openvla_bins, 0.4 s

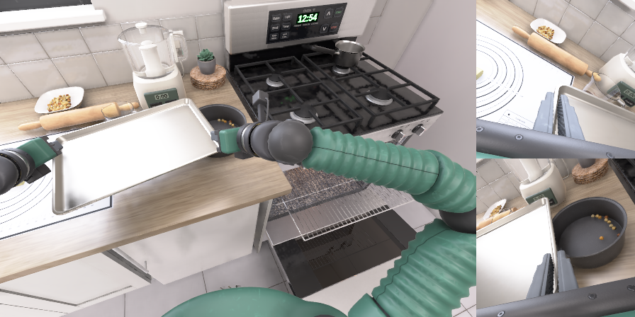R -54 -62 567, -53 -14 84, 84 -21 50, 9. L -470 -27 537, -30 -26 92, 84 -53 13, 9. Base. Camera 1453, 0 -65 -76

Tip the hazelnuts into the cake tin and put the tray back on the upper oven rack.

127 128 128 128 128 128 1 127 128 129 128 128 128 0 119 122 128
